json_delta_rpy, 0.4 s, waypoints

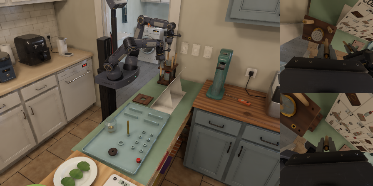R 462 57 1107, 15 13 -98, 70 -71 1, 15. L 466 198 1223, 1 -1 -100, 26 -97 1, 15. Base. Camera 1088 -1524 1817, -41 75 -51, 87 48 2

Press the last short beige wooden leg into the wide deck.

{"right": {"position": {"x": -29.9, "y": 44.6, "z": 28.6}, "rotation": {"roll": 0.0, "pitch": 0.7, "yaw": 0.4}, "grip": 0.00}, "left": {"position": {"x": -50.6, "y": 81.3, "z": -8.3}, "rotation": {"roll": 0.4, "pitch": 0.3, "yaw": -0.4}, "grip": 0.00}, "base": {"forward": 0.0, "left": 0.1, "turn_left": 0.0}}
